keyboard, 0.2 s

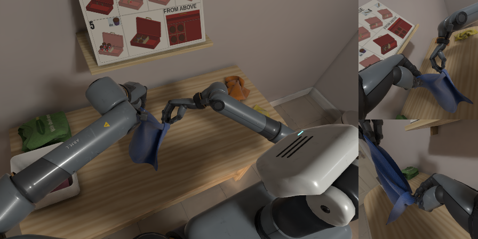R 32 763 527, -42 70 -57, -80 1 60, 0, tips 17 46 120, 25 59 125, 6 58 125, -13 52 121. L -69 606 464, 4 100 8, -31 9 -95, 0, tips 16 -43 124, 24 -54 126, 6 -52 125, -13 -47 121. Base. Camera 1757, 8 81 58, 100 -10 0

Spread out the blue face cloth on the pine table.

R> a1 s1 L> d1 r2
